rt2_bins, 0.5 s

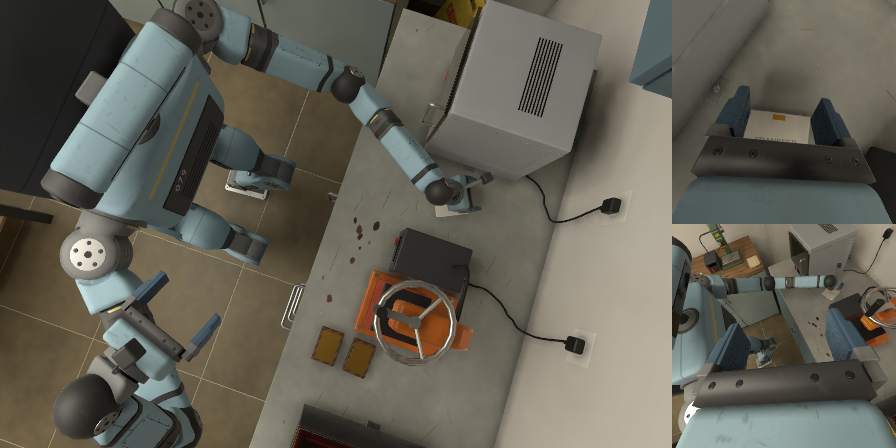R 351 -271 604, 29 89 -37, 95 -30 2, 94. L 860 197 55, 67 32 -68, 43 -90 0, 76. Camera 547 -160 1207, -3 12 -99, 95 33 1

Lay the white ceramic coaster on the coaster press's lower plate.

0 128 128 128 128 128 128 0 127 125 106 126 132 125 49
